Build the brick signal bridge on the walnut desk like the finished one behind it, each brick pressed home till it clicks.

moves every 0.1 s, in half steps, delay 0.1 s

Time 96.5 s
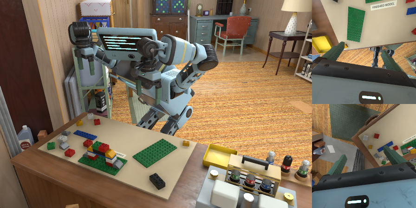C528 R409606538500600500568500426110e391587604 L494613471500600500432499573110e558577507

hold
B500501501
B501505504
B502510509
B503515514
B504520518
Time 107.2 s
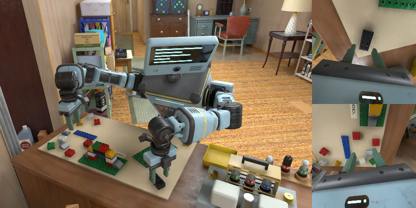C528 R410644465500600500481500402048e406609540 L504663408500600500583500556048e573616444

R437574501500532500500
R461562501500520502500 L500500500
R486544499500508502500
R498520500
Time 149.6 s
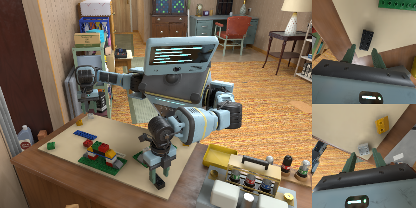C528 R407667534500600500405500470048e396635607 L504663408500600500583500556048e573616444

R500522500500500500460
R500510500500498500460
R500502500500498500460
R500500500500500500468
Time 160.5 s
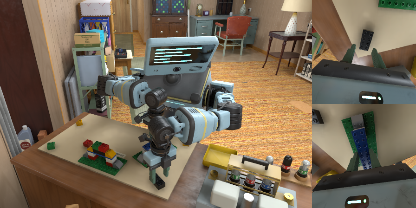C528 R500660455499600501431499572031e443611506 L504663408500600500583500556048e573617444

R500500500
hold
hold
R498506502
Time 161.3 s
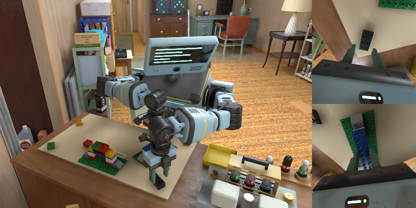C528 R500661456500600500431500572031e442612506 L504663408500600500583500556048e573617444

R501504496
R498504498
R496506499
R496520499
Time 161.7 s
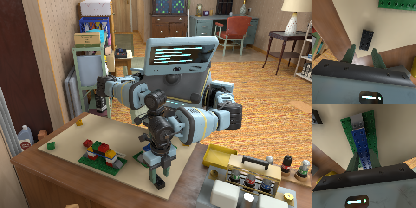C528 R500661456500600500431500572031e442612506 L504663408500600500583500556048e573617444

R498532500
R498534500
hold
hold
R498514500 L492512513
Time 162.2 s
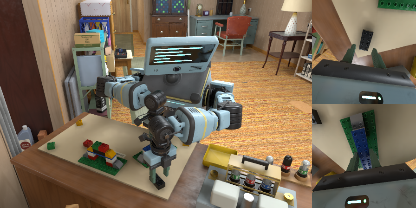C528 R500662456500600499431501572031e441613506 L504663409500600500583500556048e573617444

R500502500500500500500 L485524526498502500500
R500500500 L488536520e503508496
R500500500500500500517 L497538508500500500460e503510496
L500526500502500500460e498508498
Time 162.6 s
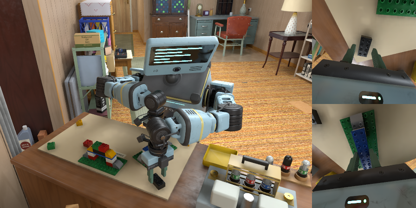C528 R500662456500600499431501572031e441613506 L502668412500600499583500555048e573618443

L500510498500500500460
hold
R500498502 L500498502500498500500
R495478503500496500500 L501480506500492500500
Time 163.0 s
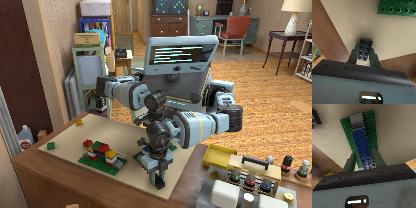C528 R500662455500600499431501572048e441613506 L502671412500600499583500555031e573619443

R486458508500490500500 L499460516500482500500
R457452525500468502500 L498446542502456500500
R425460541500444502500 L496442564502430500500e513458508
R407472552500430500500 L495448574502418498500e514454513
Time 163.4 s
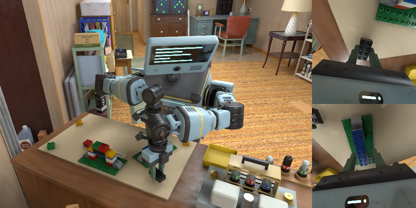C528 R496655458500600499423501564048e438610509 L502664417500600500572501569031e575615444

R405484554500428500500 L496456579502414498500e512454514
R405492554502428502500 L498464581502410498500e510460514
R405494554502426502500 L496464581502410498500e507458518
R405500554502426502500 L496472581502410498500e501460518
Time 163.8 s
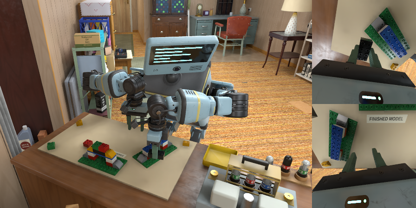C528 R476651470500600499401500515048e419612521 L501654434500600499516501599031e578605447

R405502554500426502500 L496480581502410498500
R407504554502426502500e439522578 L496494577502414498500e499492504
R407506554502426502500e447506588 L498508567502422500500e496522489
R405506554502426502500e453508591 L500524543502448500500e493538482
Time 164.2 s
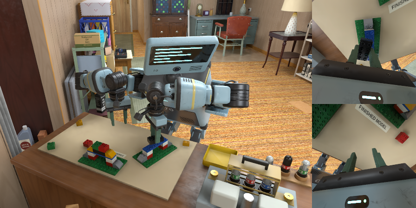C528 R455651482500600499408500460048e405618537 L500650451500600499452501588031e578599450

R405508554502426502500e458522588 L500530520502474500500e497534485
R407512554502426500500e464530585 L499520508500490500500
R407514554502426500500 L500508502
R405514554502426502500
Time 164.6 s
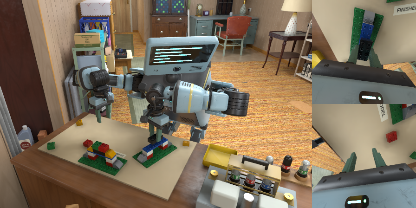C528 R437652492500600499438499422048e395622557 L500654457500600500431500573031e578605447

R407516554502426502500
R407520552502426502500
R409522553502428502500
R414526549502432500500
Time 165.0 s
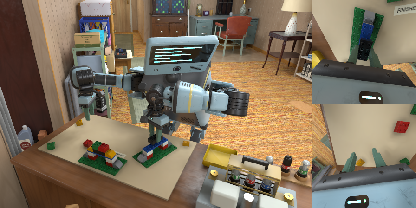C528 R413657506500600500495500400048e391629575 L500655457500600499431500572031e578605447

R423532545502438500500
R446534529502458502500
R473530515500478502500
R491518504500490500500
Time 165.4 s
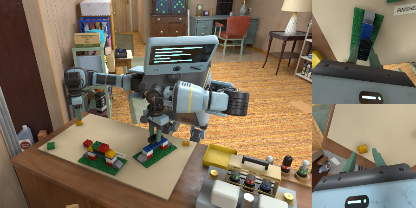C528 R397663516500600500538500407048e391633588 L500655458500600499431500573031e578605447

R498506502
hold
hold
L500508498
L501514494498500498500
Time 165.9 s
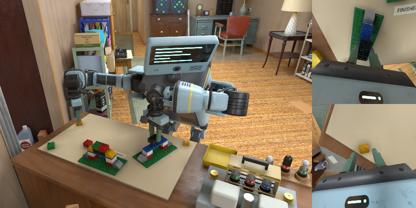C528 R396666516500600500542500409048e392634590 L500655457500600499431500572031e578605447

L501516494
L500514498498500500500
L498510500
L496506499
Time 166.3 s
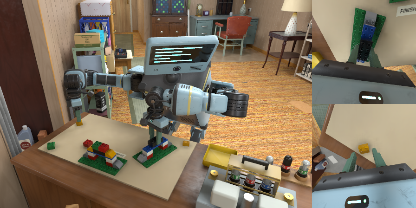C528 R396666516500600500542500409048e392634590 L500657457501600499431502572031e577606447

L498504502
L499506504
L502506502
L504508503
L504520501
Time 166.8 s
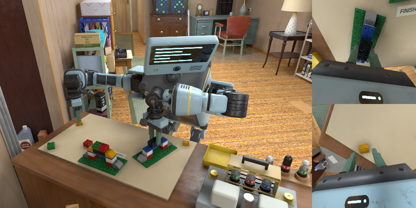C528 R396666516500600500542500409048e392634590 L500658457501600498431502572031e577606447

L502532500
L502534500
hold
L502528500
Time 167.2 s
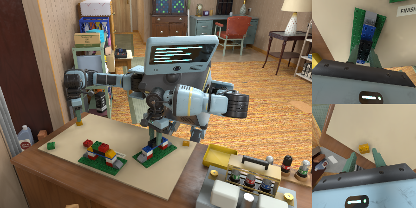C528 R396666516500600500542500409048e392634590 L500659457499600497431502573031e578607446

hold
R498504498 L502526500
R499518496 L500514500
R499532496 L500502500500500500500
R498530498 L500500500
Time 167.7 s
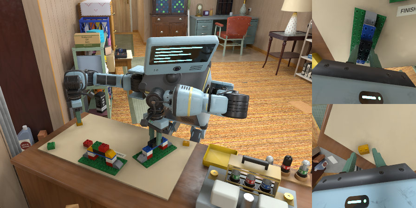C528 R396668516500600500542500409048e392634590 L500659457499600497431502573031e578607446

R500522500500500500460 L500500500500500500518
R500510500500500500460
R500504500500500500460
hold
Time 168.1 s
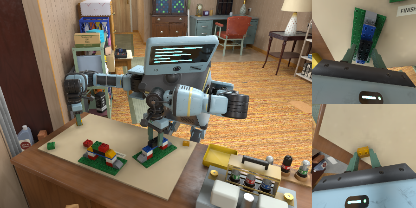C528 R396672516500600500541500409031e392635591 L500659457500600497431502573049e578607446

R502498498 L500496500
R507482495e499488496 L500482500
R519464487500498500500 L506466503500496500500
R547454466500494500500 L534462516502484500500e529496499
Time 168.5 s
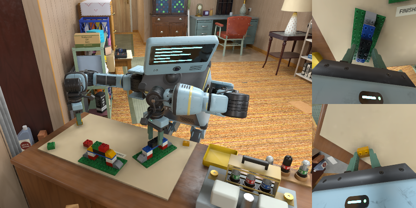C528 R397669515500600500542500409030e392634590 L500656457500600497431502572049e578606447

R573456444500492500500 L568468529502470500500e557496498
R589460433500492502500 L589486536502462500500e577496500
R594466432500490500500 L596502544502458498500e582516495
R594472430500490498500e515462405 L597518546504456499500e584526497
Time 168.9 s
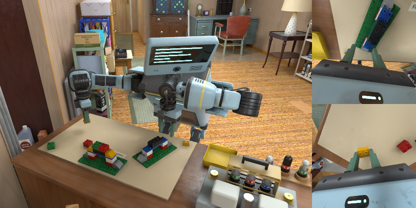C528 R413660503499600500547500412030e391631575 L516651463499600498416500554049e589605447

R594476428500490498500e523454405 L594532541504458499500e585524503
R596476430500490500500e530462402 L581544537502464498500e567536500
R596478430500490500500e538472401 L560552529502472498500e551542497
R594480428498490500500e546476403 L534548516502484498500e527534497
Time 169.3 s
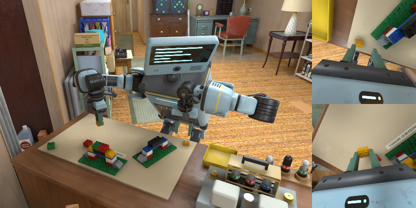C528 R434654487500600501554501416030e396622554 L534659472500600499404500528049e606611446

R596484428498490500500e554480402 L513536504500494498500
R596484428500490500500e561476409 L504518501
R596486430500490500500
R596486428498490500500
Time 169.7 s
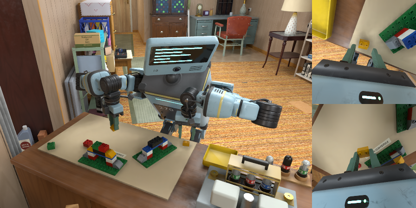C528 R453651473499600501559501419030e408617532 L537665473500600500403500523049e610616446

R596492428498490498500
R596494428500490498500
R596500428500490500500
R591510433498490500500
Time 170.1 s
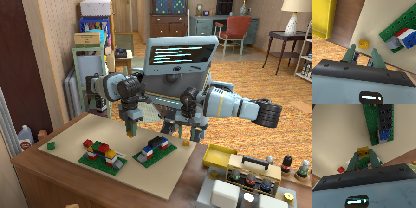C528 R477649455500600501566501425030e426614514 L537665473500600500403500523049e610616446

R577522443498492500500
R545532465
R514536488500498500500
R498524500
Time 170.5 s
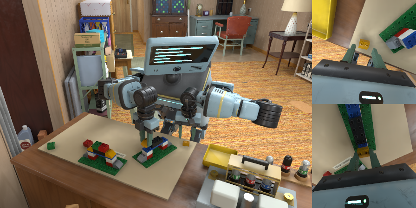C528 R490654445499600501569501428030e444615504 L538665473500600500403500523049e610616446

hold
L500500500
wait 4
R498500500
hold
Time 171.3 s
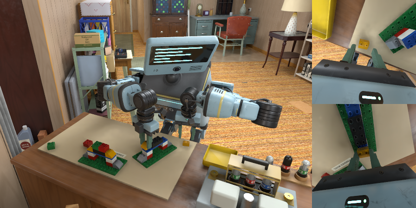C528 R490656446499600501569501428030e443617504 L537665473500600500403500523049e610616446

hold
hold
R505502507498500500500
R510506512
R506510509
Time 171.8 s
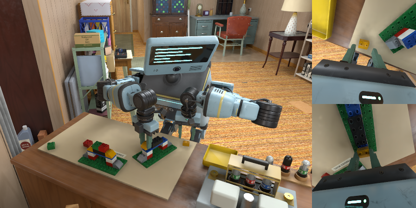C528 R490656446499600501569501428030e442617504 L537665473500600500403500523049e610616446

R503512505
R504510503
R504506501
R502504498
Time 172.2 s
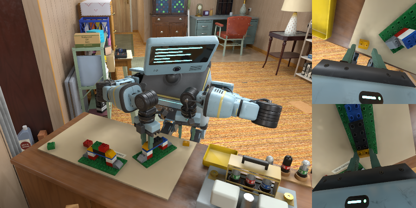C528 R491658447500600500569500428030e441618504 L537665473500600500403500523049e610616446

R501502496
R498504498
R496506499
R496514499e493498505
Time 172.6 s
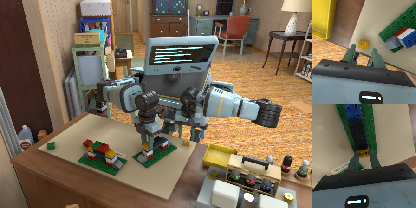C528 R492658447500600500569500428030e442618504 L537665473500600500403500523049e610616446

R498524500e493506503
R498524500
hold
hold
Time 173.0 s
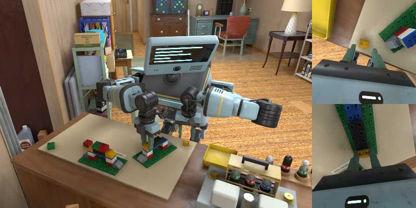C528 R492659447500600499569499428030e441618504 L537665473500600500403500523049e610616446

R498510500500500500500 L501518496
R500502500 L501532494
R500500500 L501532494
R500500500500500500518 L500522498500502500460
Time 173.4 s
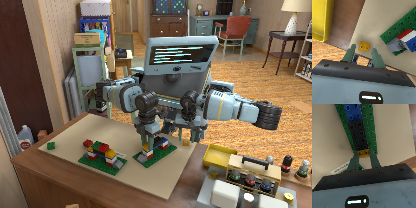C528 R492659447500600499569500428030e441618504 L538669473500600500403500523049e610618445

L500510500500502500460
L500502500500500500460
L500500500500500500469
R500494500 L500498500
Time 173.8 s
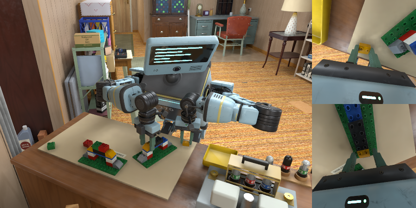C528 R491659447500600499569500428048e441618504 L538671472500600500403500524031e610620445

R498476500 L496484499500502500500
R489454502500504500500 L486464498500506500500
R454446508500524500500 L463448491500522500500
R414450513500544500500 L436438484500540502500
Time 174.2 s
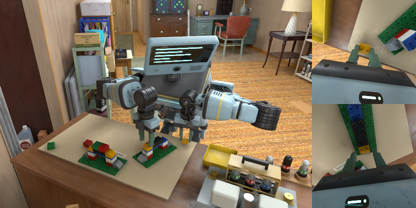C528 R490652448500600499567500426048e442616505 L535666472500600500404500528031e609618445

R391466517500554500500 L416440481498548500500e419466496
R385480520500558500500 L411448478498552500500
R381490519500560500500 L416466479498550502500
R381496517500562500500e438496552 L428486483498544502500
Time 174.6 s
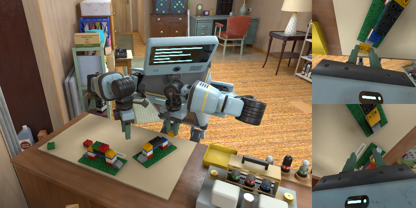C528 R469646451500600499536500407048e429612513 L520655468501600499418501557031e593612444

R383502517500562500500 L457508490498526500500
R383504519500560500500 L487522496
R383510519500560500500 L500520498
R383512517500560500500 L502508500
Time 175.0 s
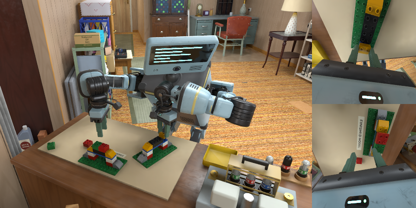C528 R440646456500600499485499401048e416613524 L510656466501600499431502573031e583613444

R383514517500560500500
R383516517502558500500
R385520518502558500500
R385522518500560500500e480506531
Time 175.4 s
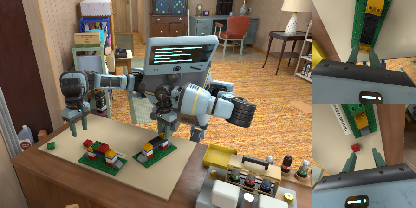C528 R414650460500600500443500418048e408616533 L510656466501600499431501572031e583614444

R385528518500558500500
R387532516500558500500
R398544516500554500500
R410550514500546502500
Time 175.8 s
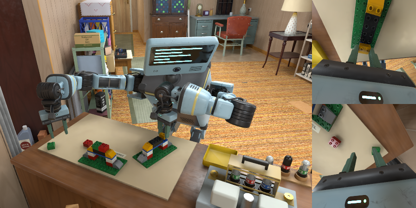C528 R389656464501600500413501451048e404618537 L510656466500600498431501572031e583614443

R442548508500528502500
R473540501500512502500
R494524501500504500500
hold
